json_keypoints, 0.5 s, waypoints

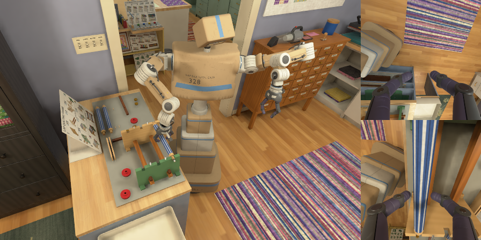R 395 -247 163, -22 -11 -97, 44 -90 0, 38, tips 0 -28 146, 0 27 146. L 320 353 319, 17 0 -99, 79 60 14, 34, tips 0 26 146, 0 -25 147. Base. Camera 1233 -165 1116, -73 1 -69, -1 100 3
{"right": {"points": [421.7, -233.5, 279.4, 381.8, -220.8, 163.2, 407.6, -273.3, 163.3], "thumb": [0.0, -28.1, 145.7], "index": [0.0, 26.9, 146.1]}, "left": {"points": [299.3, 353.0, 437.6, 341.2, 369.1, 323.0, 298.3, 336.4, 315.7], "thumb": [0.0, 26.1, 145.9], "index": [0.0, -25.0, 146.6]}, "base": [0.0, 0.0, 0.000]}

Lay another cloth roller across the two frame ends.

{"right": {"points": [426.9, -242.2, 317.7, 389.9, -226.7, 200.8, 410.9, -282.2, 201.9], "thumb": [0.0, -28.2, 145.6], "index": [0.0, 28.4, 146.1]}, "left": {"points": [299.2, 353.4, 437.5, 341.1, 369.6, 322.9, 298.2, 336.9, 315.5], "index": [0.0, -24.8, 146.6]}}
